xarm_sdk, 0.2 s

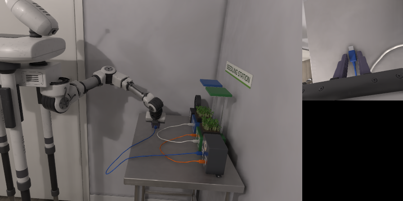R 749 214 17, 7 57 -82, 99 -13 0, 24. Camera 657 -1081 612, 4 95 -32, 100 -2 5
arm.set_servo_cartesian([749.2, 214.3, 17.4, -179.8, -35.0, 82.3])
arm.set_gripper_position(184)

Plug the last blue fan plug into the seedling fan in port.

arm.set_servo_cartesian([749.1, 214.2, 17.2, -179.8, -35.0, 82.3])
arm.set_gripper_position(0)
